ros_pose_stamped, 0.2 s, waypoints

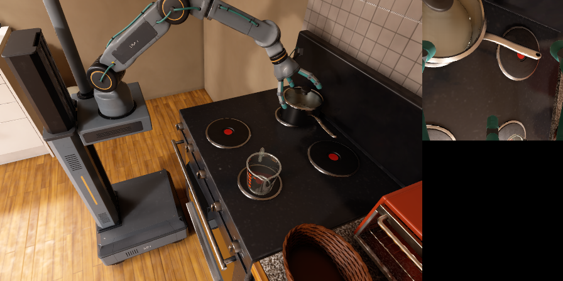R 724 -340 1107, 48 -33 -81, -33 -93 18, 141, tips 0 -78 146, 68 39 147, -67 39 146. Camera 113 -1005 1656, 26 67 -69, 93 -36 0
pose: {position: {x: 0.7244, y: -0.3402, z: 1.1070}, orientation: {x: 0.942, y: -0.133, z: 0.276, w: 0.137}}
gripper: {position: 0.1406}
thumb: {thumb_x: 0.0000, thumb_y: -0.0783, thumb_z: 0.1465}
index: {index_x: 0.0682, index_y: 0.0395, index_z: 0.1469}
middle: {middle_x: -0.0674, middle_y: 0.0388, middle_z: 0.1462}

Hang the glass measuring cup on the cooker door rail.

pose: {position: {x: 0.6807, y: -0.3743, z: 1.1079}, orientation: {x: 0.924, y: -0.234, z: 0.273, w: 0.131}}
gripper: {position: 0.1408}
index: {index_x: 0.0681, index_y: 0.0394, index_z: 0.1469}
middle: {middle_x: -0.0672, middle_y: 0.0389, middle_z: 0.1467}
